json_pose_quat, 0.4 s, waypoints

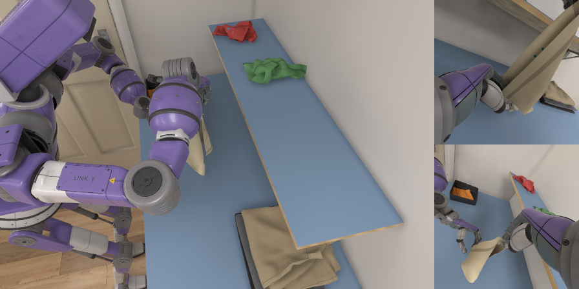R 488 50 1105, 0 0 -100, 52 85 0, 0, tips 15 41 124, 20 54 123, 4 50 122, -12 60 122. L 443 87 888, 20 -83 -53, -97 -24 0, 21, tips 15 -29 124, 21 -65 125, 4 -65 125, -12 -65 122. Base. Camera 416 -625 1700, 13 64 -76, 97 -23 -3
{"right": {"position": [0.488, 0.050, 1.105], "rotation": [0.001, 0.270, 0.963, -0.001], "gripper": 0.000, "thumb": [0.015, 0.041, 0.124], "index": [0.020, 0.054, 0.123], "middle": [0.004, 0.050, 0.122], "ring": [-0.012, 0.060, 0.122]}, "left": {"position": [0.443, 0.087, 0.888], "rotation": [0.300, 0.687, -0.540, 0.383], "gripper": 0.021, "thumb": [0.015, -0.029, 0.124], "index": [0.021, -0.065, 0.125], "middle": [0.004, -0.065, 0.125], "ring": [-0.012, -0.065, 0.122]}, "base": [0.000, 0.000, 0.000]}

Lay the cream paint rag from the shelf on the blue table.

{"right": {"position": [0.488, 0.049, 1.105], "thumb": [0.019, 0.052, 0.120], "index": [0.020, 0.042, 0.117]}, "left": {"position": [0.446, 0.097, 0.889], "thumb": [0.015, -0.028, 0.124]}}
